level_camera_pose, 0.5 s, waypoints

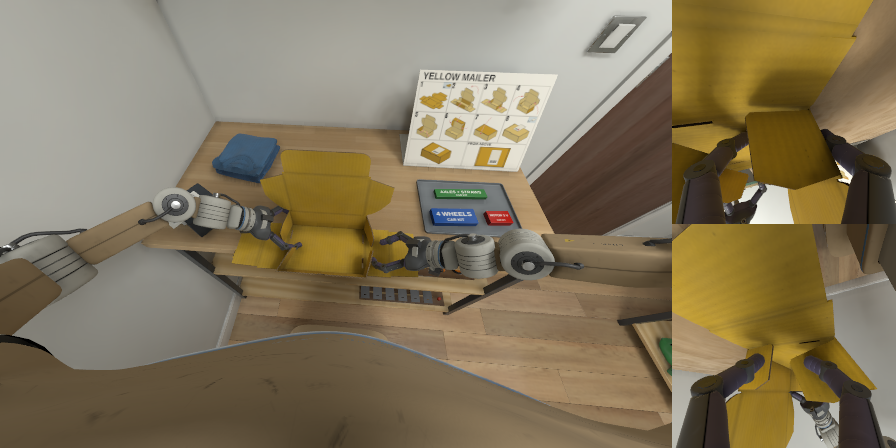R 120 557 267, -64 67 37, -50 0 -87, 45, tips 0 -31 146, 0 31 147. L -118 574 346, 67 71 24, -13 -21 97, 76, tips 0 47 146, 0 -46 147. Base. Head 5 57. Camera 601, 0 84 54, 100 0 0
R530639317436567537450500413045t500500500i500500500 L470643336567571524487479597076t500500500i500500500 B500500500 E500500

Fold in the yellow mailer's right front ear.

R518640322429568519475500403044i500499500 L470646335566571525487477597087t500499500i500487500 B500500501
